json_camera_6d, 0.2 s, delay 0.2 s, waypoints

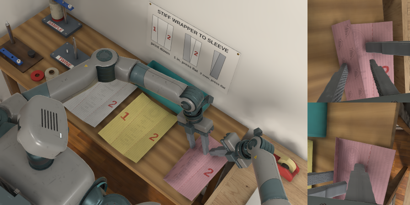R 232 193 1515, -48 15 87, 57 80 18, 0. L 175 175 1494, 19 72 66, 76 32 -57, 51. Base. Camera 1340, 5 -59 -81
{"right": {"position": [0.232, 0.193, 1.515], "rotation": [0.668, -0.580, 0.466, 0.572, 0.801, 0.177], "gripper": 0.000}, "left": {"position": [0.175, 0.175, 1.494], "rotation": [0.624, -0.609, 0.489, 0.759, 0.323, -0.566], "gripper": 0.051}, "base": [0.000, 0.000, 0.000]}

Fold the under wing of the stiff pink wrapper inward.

{"right": {"position": [0.232, 0.196, 1.519], "rotation": [0.669, -0.579, 0.466, 0.575, 0.800, 0.170], "gripper": 0.000}, "left": {"position": [0.173, 0.193, 1.521], "rotation": [0.624, -0.611, 0.487, 0.758, 0.321, -0.568], "gripper": 0.051}, "base": [0.000, 0.001, 0.000]}
